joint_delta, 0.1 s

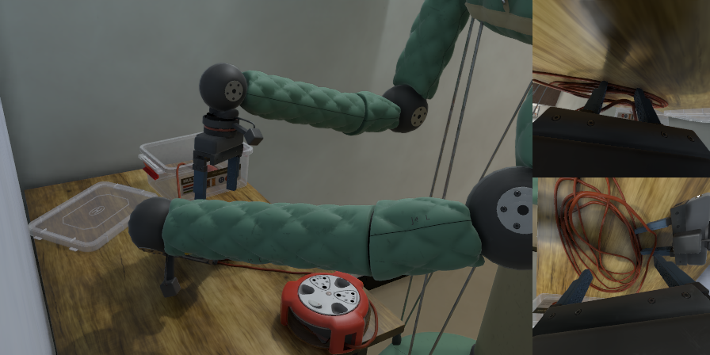R joints 12 -3 -26 95 8 -100 59, 675 47 878, 7 12 -99, 51 85 14, 109. L joints 26 25 -43 72 80 -79 85, 708 116 776, -27 -63 -73, 92 -39 0, 48. Torso joints 945. Camera 657 898 1326, -8 -90 -44, -100 8 3

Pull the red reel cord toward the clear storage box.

R523502513473510505488500 L500499499498500500499499
